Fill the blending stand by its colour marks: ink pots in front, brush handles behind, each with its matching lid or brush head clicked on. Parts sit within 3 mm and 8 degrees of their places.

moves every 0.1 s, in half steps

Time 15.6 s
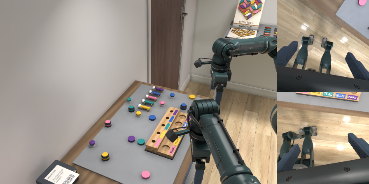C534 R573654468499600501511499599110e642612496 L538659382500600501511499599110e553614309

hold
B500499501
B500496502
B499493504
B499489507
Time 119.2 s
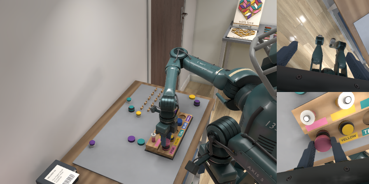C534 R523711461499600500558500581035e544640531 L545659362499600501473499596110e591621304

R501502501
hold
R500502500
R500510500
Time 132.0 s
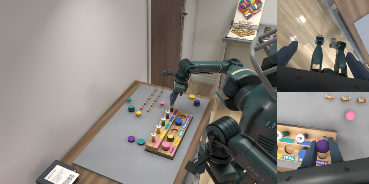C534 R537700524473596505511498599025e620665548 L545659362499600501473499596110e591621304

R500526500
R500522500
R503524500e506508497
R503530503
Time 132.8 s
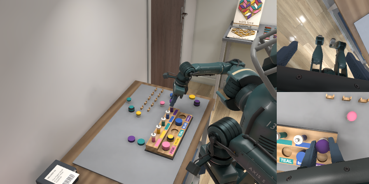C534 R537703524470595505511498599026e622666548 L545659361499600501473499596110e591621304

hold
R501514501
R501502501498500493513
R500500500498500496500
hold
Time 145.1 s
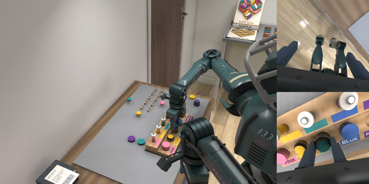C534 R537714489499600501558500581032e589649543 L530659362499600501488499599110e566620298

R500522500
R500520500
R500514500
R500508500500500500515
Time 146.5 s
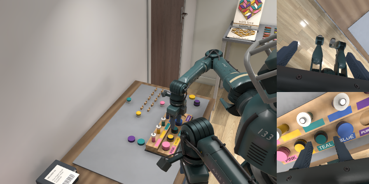C534 R539709492499600501560500580047e593649544 L530659362499600501488499599110e566620298

R546458569500506500500
R555484582500506500500e617530488
R556502587500506500500
R556512587500506500500
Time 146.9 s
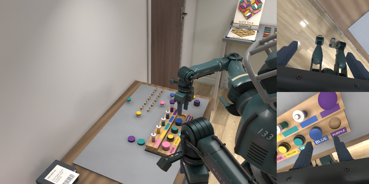C534 R550704509499600500564500577047e618655542 L530659362499600501488499599110e566620298

R556516587501506499500
R556516587503506500500e587512461
R556516587503508500500
R558516585501508499500
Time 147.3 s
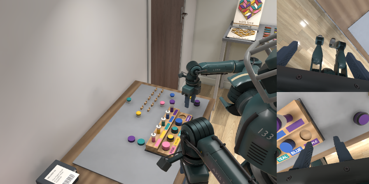C534 R563707528500600501568499574047e639657533 L530659362499600501488499599110e566620298

R558518585501506499500e554502465
R553518584500506500500e541506470
R546522572500506500500e529504477
R535524554501504499500e518500486
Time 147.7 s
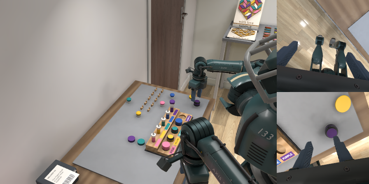C534 R576711546500600500571499571047e648657526 L530659362499600501488499599110e566620298

R520516529
R506504508501502501500
R500500500
hold
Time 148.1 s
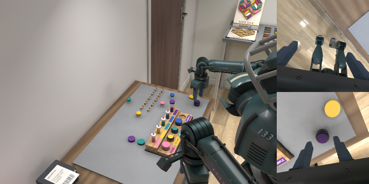C534 R578713550500600501572499569047e650657525 L530659362499600501488499599110e566621298

hold
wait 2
R499500499
hold
hold
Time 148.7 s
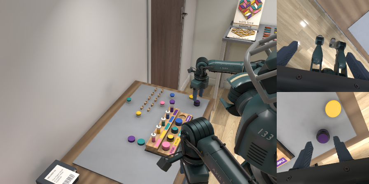C534 R578713550500600501572499569047e650657525 L530659362499600501488499599110e566621298

hold
R500526500
R500548500
R500542500e496490504
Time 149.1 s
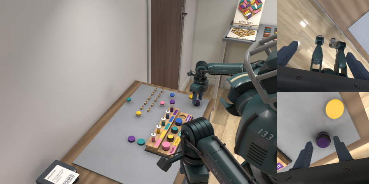C534 R578720550500600501572499570047e649658526 L530659362499600501488499599110e566621298

R500526500e493480507
R500512500
R500504500
hold
R500500500501500499460
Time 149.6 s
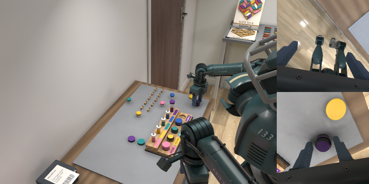C534 R578723550500600501572499570047e649655526 L530659362499600501488499599110e566621298

R500500500500500497460e496492504
R500500500499500499460e499482504
R501502501500500500462
hold
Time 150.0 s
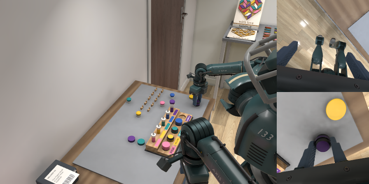C534 R578723550501600501572498570033e648653527 L530659362499600501488499599110e566621298

hold
hold
R500502500500500500500
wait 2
R494482492500498500500
R483462480500494500500
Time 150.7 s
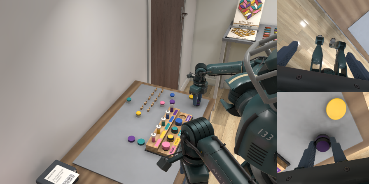C534 R578721549501600501571498570033e648652527 L530659362499600501488499599110e566621298

R464462456500488500500e482496514
R448474436500480500500e467500524
R440484426500478500500e459500530
R440488423500478500500e445504534
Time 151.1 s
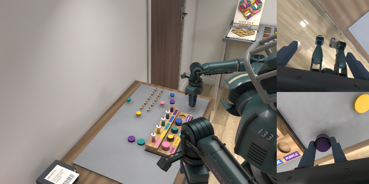C534 R569715539501600502563498577033e642652532 L530659362499600501488499599110e566620298

R440490423499478501500
R441492428497478500500
R450500439499480499500
R462508452500482500500
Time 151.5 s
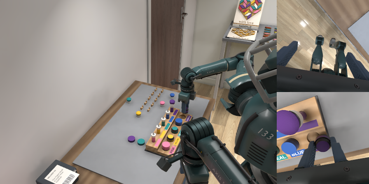C534 R554713521501600502548498588033e626651539 L530659362499600501488499599110e566620298

R479506473
R494502492499496501500
hold
hold
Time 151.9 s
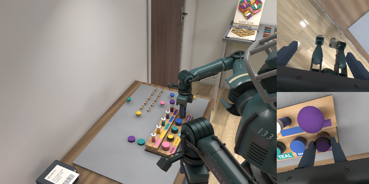C534 R551714517500600501543499590033e622651541 L530659362499600501488499599110e566620298

hold
hold
R500500503
hold
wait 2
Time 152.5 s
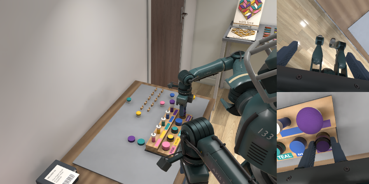C534 R551714518500600501543499590033e623651541 L530659362499600501488499599110e566620298

R503510500
R503522500e500504500
R500524500e497508500
R500518500e494502500
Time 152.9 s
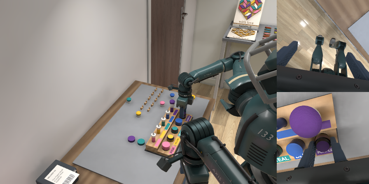C534 R552718518500600501543499590033e622652541 L530659362500600501488499599110e566621298

R500512500e494496500
R500510500500500500514e497502500
Re497502500
hold
